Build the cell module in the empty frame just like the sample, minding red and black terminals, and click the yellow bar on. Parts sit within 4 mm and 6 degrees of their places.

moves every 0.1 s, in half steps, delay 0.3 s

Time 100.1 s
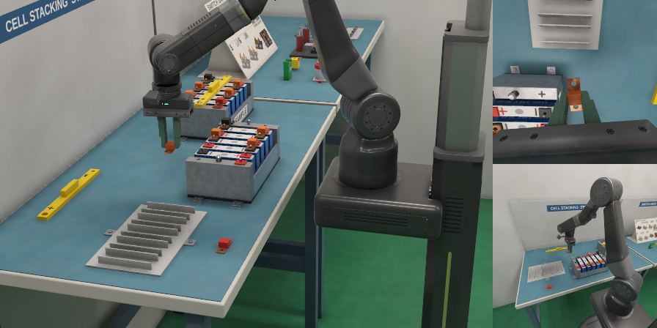C524 R455675686500600500402500519021e528559683

R527506517
hold
R503500501
hold
hold
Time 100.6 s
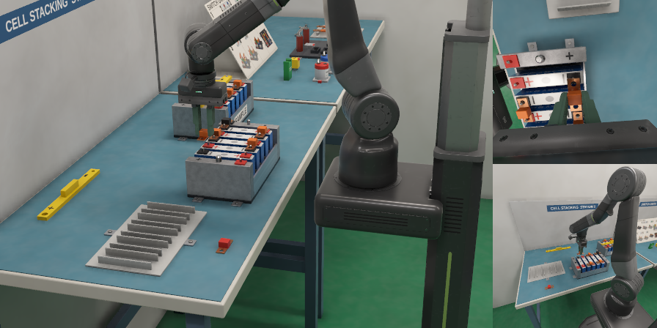C524 R473674698500600500404500529021e541554688

hold
hold
R500500500
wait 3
R501512502
R501524502
R501528502
R502524499
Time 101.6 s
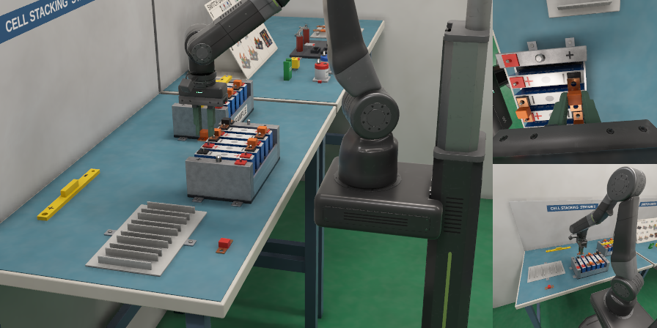C524 R472674698500600500404500529021e540554688

R502520499
R502518499
hold
hold
R503502501500500500513
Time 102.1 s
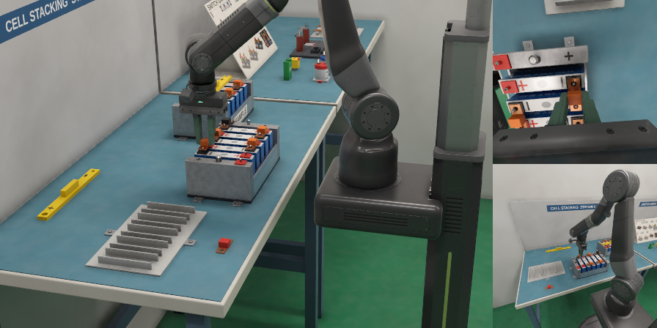C524 R473681698500600500404500529021e536556687

hold
hold
hold
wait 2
R500496500
R500484500
